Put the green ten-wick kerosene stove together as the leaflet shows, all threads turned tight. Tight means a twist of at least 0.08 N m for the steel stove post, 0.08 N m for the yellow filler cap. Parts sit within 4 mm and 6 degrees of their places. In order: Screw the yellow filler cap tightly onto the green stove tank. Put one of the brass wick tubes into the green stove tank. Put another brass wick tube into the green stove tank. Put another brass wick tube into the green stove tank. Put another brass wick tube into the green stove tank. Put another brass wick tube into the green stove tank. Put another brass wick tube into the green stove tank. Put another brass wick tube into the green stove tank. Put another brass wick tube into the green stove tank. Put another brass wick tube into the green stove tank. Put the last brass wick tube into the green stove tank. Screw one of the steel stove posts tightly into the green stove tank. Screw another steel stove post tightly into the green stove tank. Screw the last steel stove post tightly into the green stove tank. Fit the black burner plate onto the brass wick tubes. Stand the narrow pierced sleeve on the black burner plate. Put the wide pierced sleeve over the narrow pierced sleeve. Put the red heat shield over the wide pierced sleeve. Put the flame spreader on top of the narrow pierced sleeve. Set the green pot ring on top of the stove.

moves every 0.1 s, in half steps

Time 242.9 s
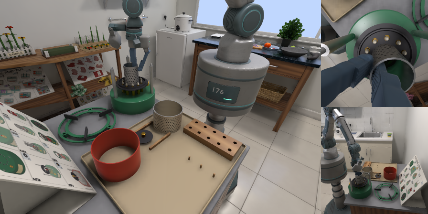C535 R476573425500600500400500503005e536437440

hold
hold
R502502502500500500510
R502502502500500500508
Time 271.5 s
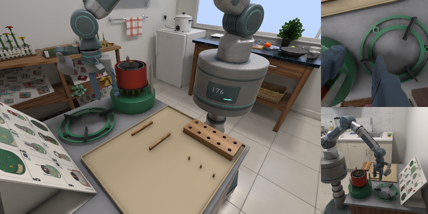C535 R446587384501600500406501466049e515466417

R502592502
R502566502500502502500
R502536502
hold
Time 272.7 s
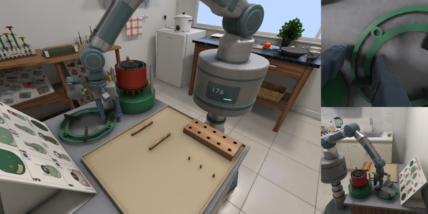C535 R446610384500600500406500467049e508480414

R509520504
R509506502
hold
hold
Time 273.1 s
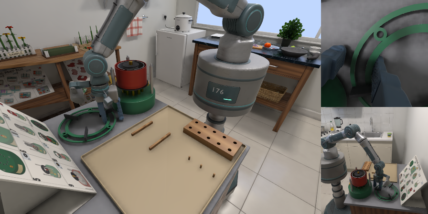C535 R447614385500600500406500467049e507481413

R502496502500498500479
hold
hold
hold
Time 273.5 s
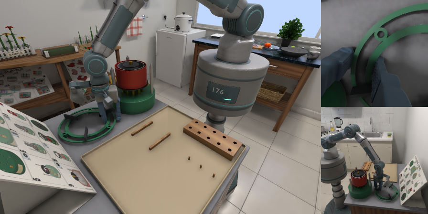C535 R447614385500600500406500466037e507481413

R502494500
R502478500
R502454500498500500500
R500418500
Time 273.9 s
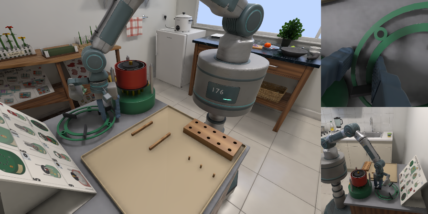C535 R447609385501600500406500466037e508479414

R500392502
R500376502
R502376502
R502376502
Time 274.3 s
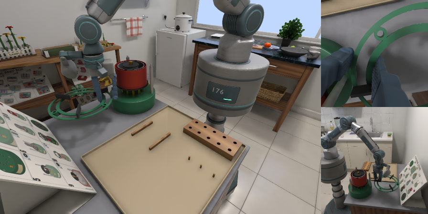C535 R447585385500600499406500466036e515465417

R505378503
R513382516
R529390533
R548408556
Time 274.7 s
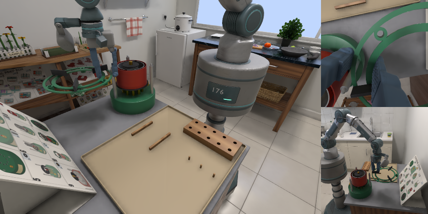C535 R451562389500600499406500466036e524451422

R561428571
R571450582
R576464585502498500500
R579470586
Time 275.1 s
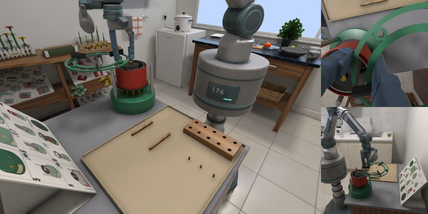C535 R465553406500600499406500466036e538437433

R577470589
R577470589
R577476589500498500500
R571502582
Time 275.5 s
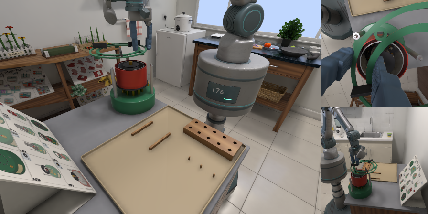C535 R481548424500600499406500465036e552428442

R561530571
R540546545
R518542519
R507524505
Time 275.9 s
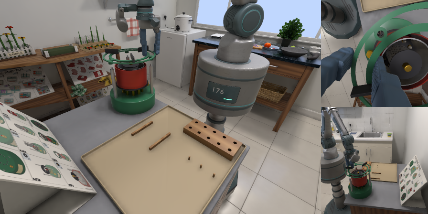C535 R487558432501600500406501465036e554427445

R504506501
hold
hold
R502504502498502502500
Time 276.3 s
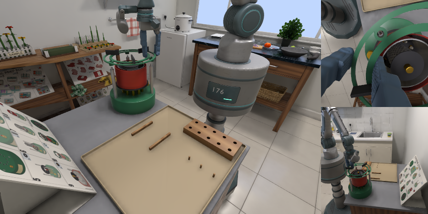C535 R487558432501600500406501465036e553427445

R502512500500504502500
R504514501
R504512499
R502510502
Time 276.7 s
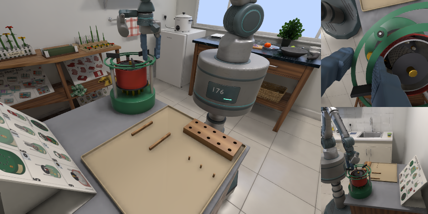C535 R487562432501600500406501466036e551428445

R502508502
R502504502
hold
hold
hold
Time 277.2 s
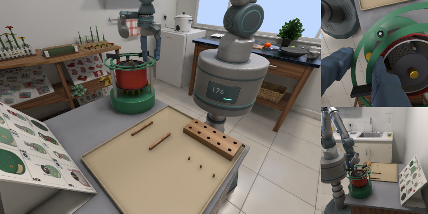C535 R487563432499600500406499466036e550428444

R504500501499500496510
R504500501499500496508
hold
hold
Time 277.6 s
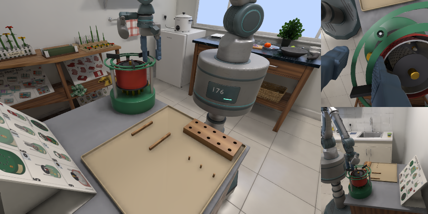C535 R487563432501600500406501466045e550429444

R502494500
R500490500
R500482500
R500470500
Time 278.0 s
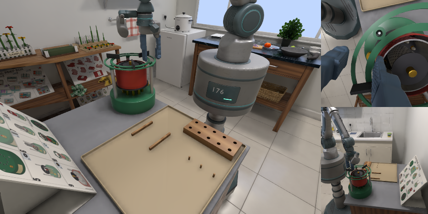C535 R487561432501600500406501466045e550428445

R503458485
R509452455
R514456426
R516468405
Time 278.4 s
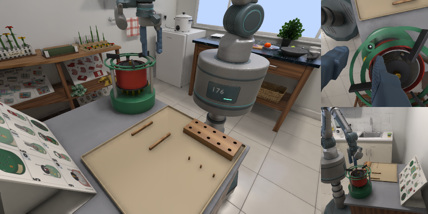C535 R488552421501600500406501466045e556426443

R516476397498500500525
R515480393
R516480395498500500500
R518480394
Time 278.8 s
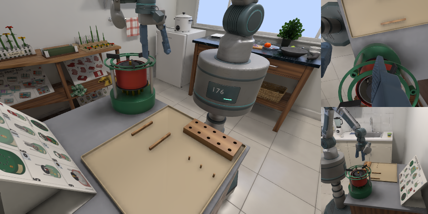C535 R491548399500600501406500466070e558426435

R518480394498500500500
R516480397
R515484411
R512488436
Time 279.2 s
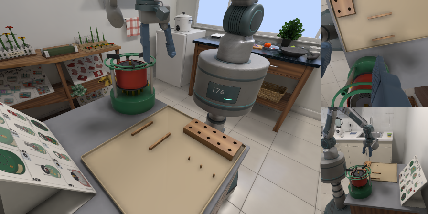C535 R494545379500600501406500466070e558428427

R507492464498500500500
R503494485
hold
hold
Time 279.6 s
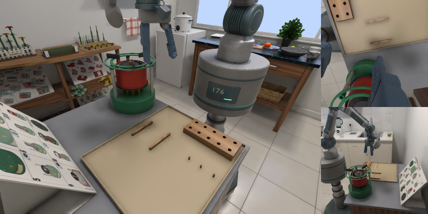C535 R494544376500600500406500466070e558429425

hold
hold
hold
hold
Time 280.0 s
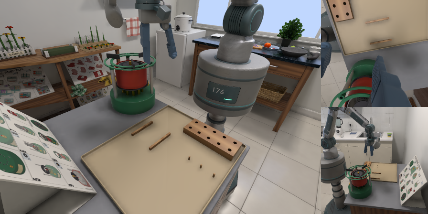C535 R494545376500600500406500466070e557429425

hold
hold
hold
hold
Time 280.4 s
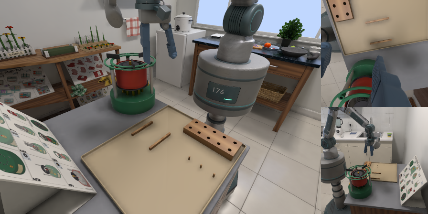C535 R494545376500600500406500466070e557429425

done
